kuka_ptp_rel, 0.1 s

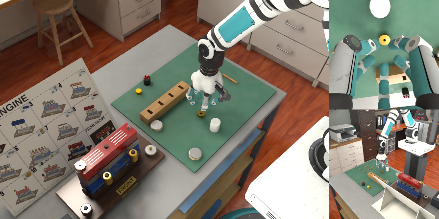R joints 0 26 122 0 32 -26, 502 5 93, 0 0 -100, 89 45 0, 36, tips 0 -26 147, 24 -8 147, 15 21 147, -15 21 147, -24 -8 147. Torso joints 757. Base. Camera 43 588 951, 47 -41 -78, -65 -76 1

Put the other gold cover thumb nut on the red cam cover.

PTP_REL {A1 -0.04, A2 1.40, A3 -0.26, A4 0.01, A5 -1.12, A6 0.03}
GRIP(36.0)
